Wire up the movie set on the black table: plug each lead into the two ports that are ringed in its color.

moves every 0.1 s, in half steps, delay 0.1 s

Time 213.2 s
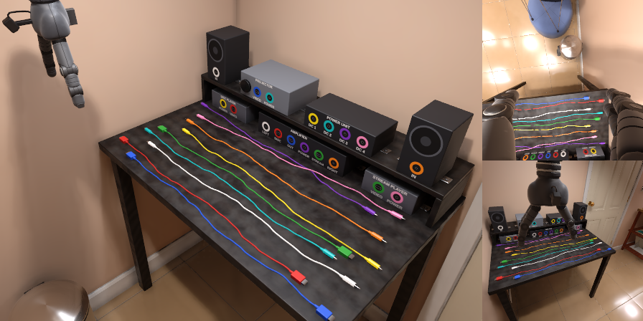C536 R404599458500600500445500584152t500408677i515590678m485590678e421495348

R497498501
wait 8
R497502501t500501500i500499500m500499500
R497518501t500509500i500491500m500491500
R497540501t500512500i500488500m500488500
R497566501t500511499i500489499m500489499
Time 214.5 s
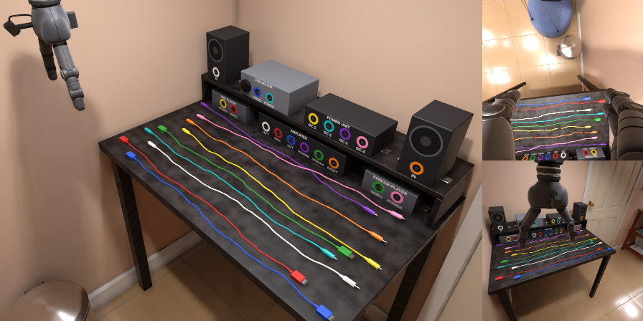C536 R404604458500600500445500584142t500417677i515581679m485581679e423498349

R497586501t500508499i500490499m500490499e531544522
R497598501t500506500i500489500m500489500e532550524
R494600501t500506500i500488500m500488500e533556526
R496594499t500506500i500488500m500488500e530556523
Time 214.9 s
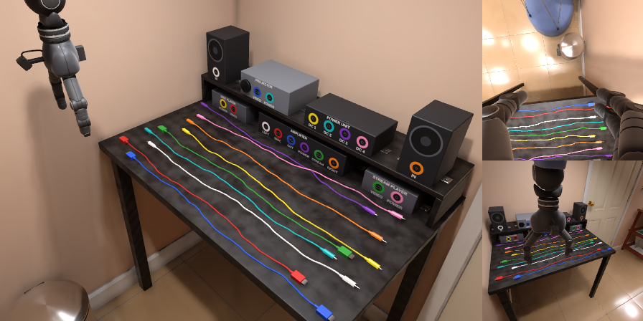C536 R404625458500600499445500584119t500426677i515568678m485568678e430508354

R497580501501500498500t500507500i500488500m500488500
R497556501t500508500i500488500m500488500
R497532501t500509500i500488500m500488500
R497514501t500509500i500488497m500488497
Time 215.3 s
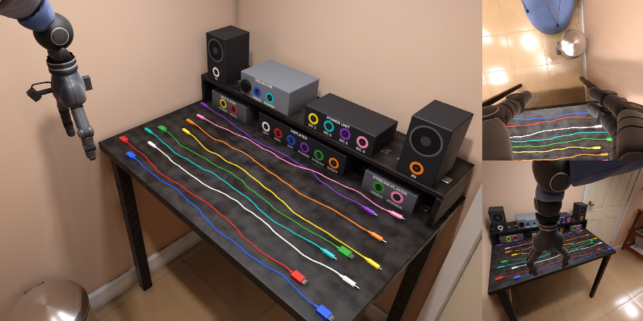C536 R404639458500600499445501584094t500436677i515553678m485553678e433516358

R497502501t500509500i500488491m500488491
Rt500510500i500487485m500487485
Rt500510500i500488486m500488486
R497498501t500511495i500489491m500489491
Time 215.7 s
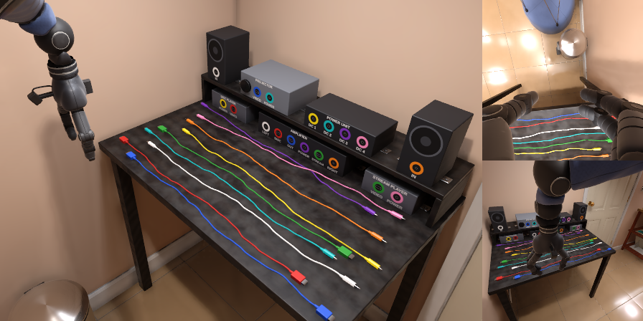C536 R404639458500600500445500584065t500448677i515535664m485535664e434516358

Rt500512489i500490497m500490497
Rt500512484i500494499m500494499
R494496501t500512487i500495500m500495500
Rt500509493
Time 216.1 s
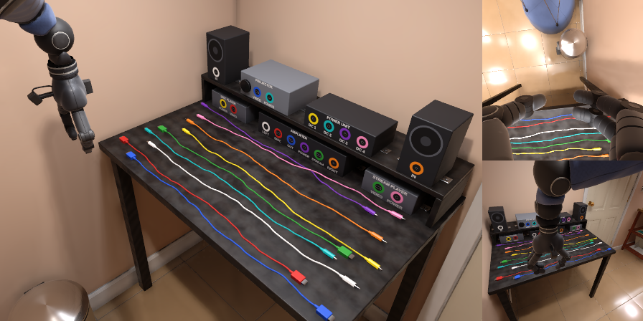C536 R404639458500600500445500584041t500463663i515526660m485526660e434517358

Rt500507498
Rt500505500
Rt500505500
Rt500504500
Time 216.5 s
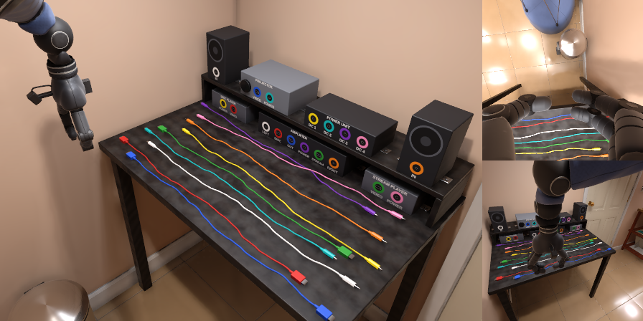C536 R404639458500600500445500584029t500472659i515524660m485524660e434516358

hold
hold
R497500501e501498506
Re503496507
Re505496506
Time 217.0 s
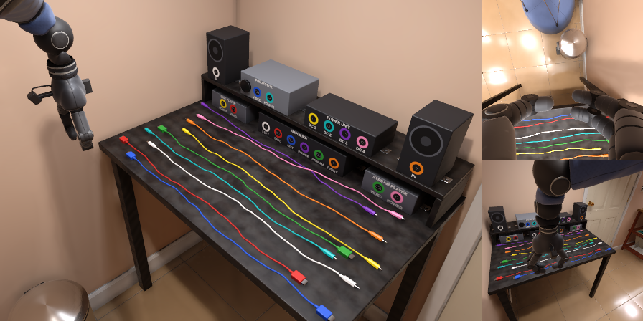C536 R404639458500600500445500584027t500475659i515524660m485524660e434515358

Re507498507
Re507496507
Re508496510
Re508494510
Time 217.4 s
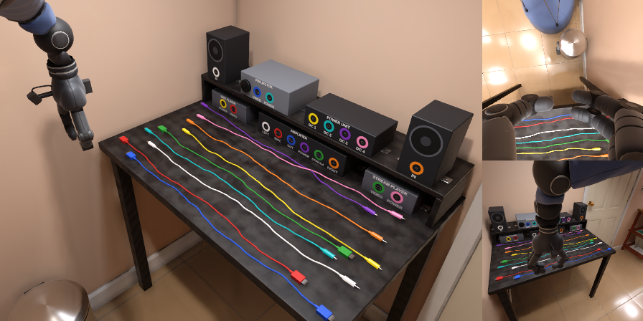C536 R404639458500600500445500584027t500475659i515524660m485524660e435514359

Re508492510
Re509490511
Re508490513
Re508490513
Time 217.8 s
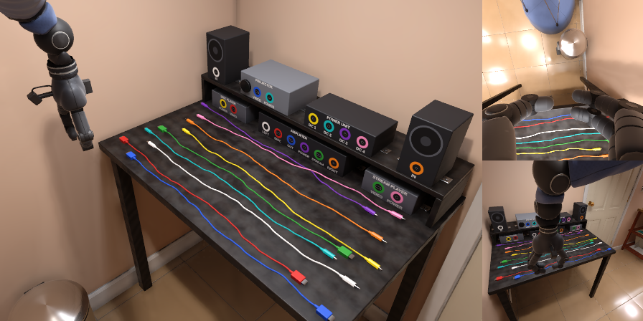C536 R404639458500600500445500584027t500475659i515524660m485524660e436510361

R497500501e508490513
Re508488513
Re508490513
Re508490513
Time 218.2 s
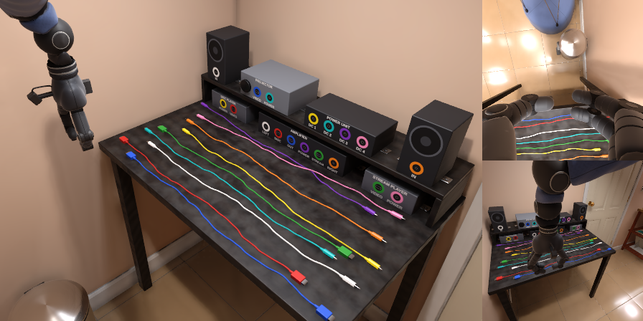C536 R404639458500600499445500584027t500475659i515524660m485524660e438507364

Re508490513
Re508490513
Re508490513
Re508490513
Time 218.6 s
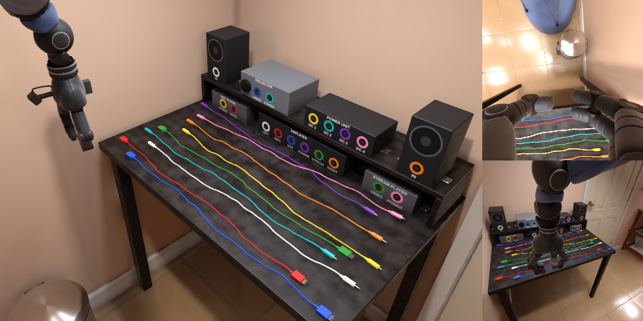C536 R404639458500600500445500584027t500475659i515524660m485524660e439504366

Re508490513
Re505488513
Re505488513
Re505490513
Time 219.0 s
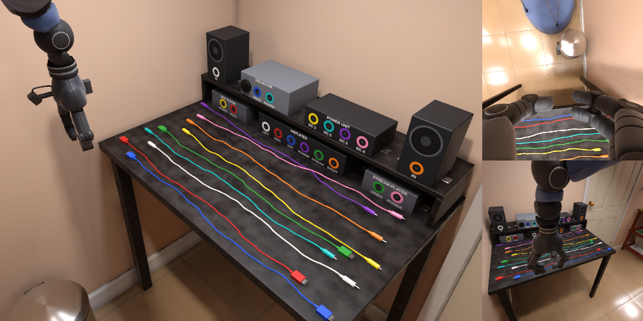C536 R404639458500600500445500584027t500475659i515524660m485524660e440500369

Re505490513
Re505490513
R497498501e504490512
Re504490512
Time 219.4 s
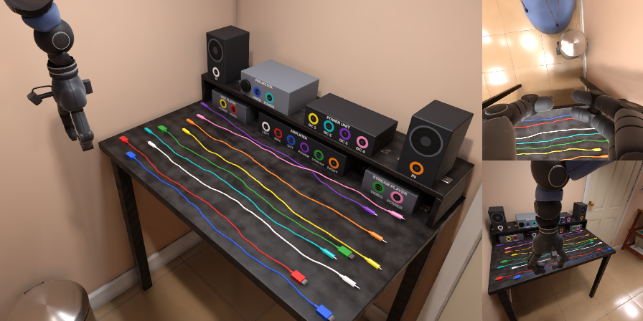C536 R404639458500600500445500584027t500475659i515524660m485524660e441497372

Re502492511
R497496501e503494509
Re503496507
Re503496507
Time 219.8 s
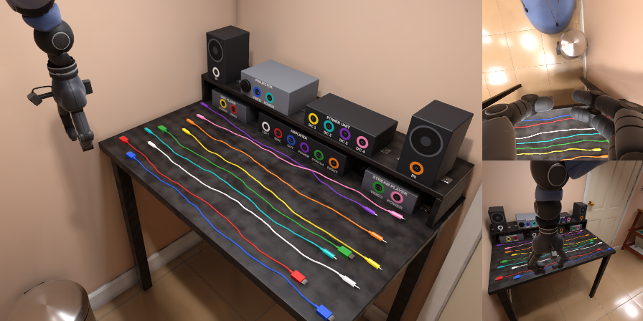C536 R404639458500600500445500584027t500475659i515524660m485524660e441495373

Re503498507
hold
Re499500504
R497496501e499500504
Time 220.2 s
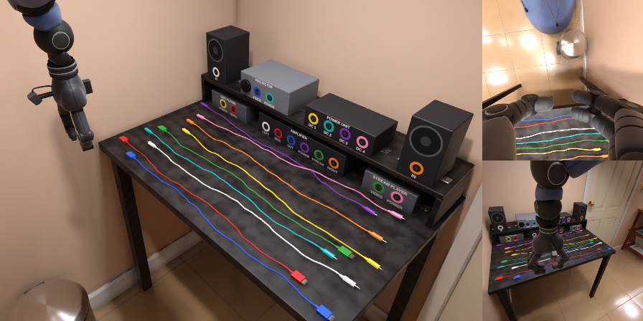C536 R404639458500600500445500584027t500475659i515524660m485524660e442494374

hold
hold
hold
hold
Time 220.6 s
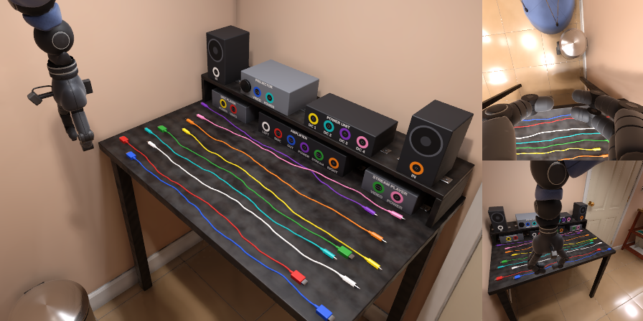C536 R404639458500600500445500584027t500475659i515524660m485524660e442493374

B501499501
B507496507
B516491516
B526486526
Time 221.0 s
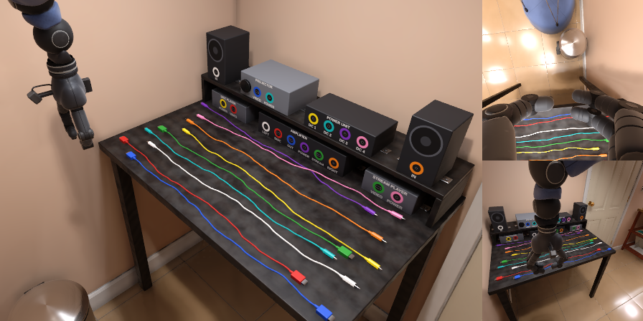C536 R404638461500600500443500582027t500475659i515524660m485524660e444493378

B533481534
B538479538
B540478540
B540479539
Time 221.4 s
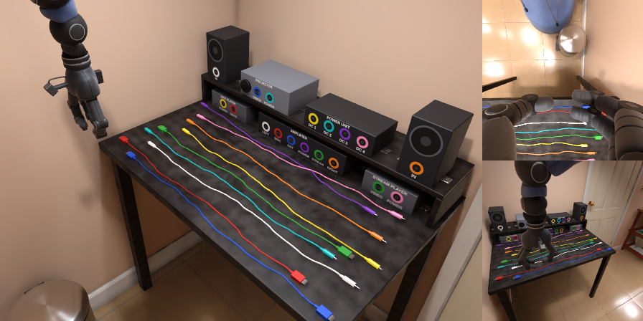C536 R407639473500600500436500577027t500475659i515524660m485524660e453494392

B536481535
B529484529
B520488521
B510494510
